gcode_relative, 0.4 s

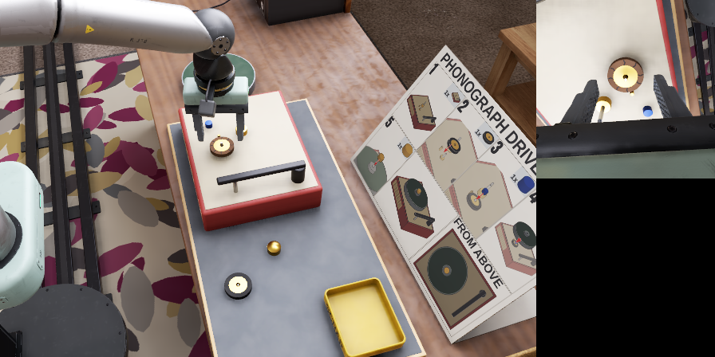R 535 22 920, 0 0 -100, -97 26 0, 64. Base. Camera 433 -662 1628, 17 61 -78, 96 -28 0

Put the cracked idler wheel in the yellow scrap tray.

G91 G1 X0.0 Y-0.2 Z-26.0
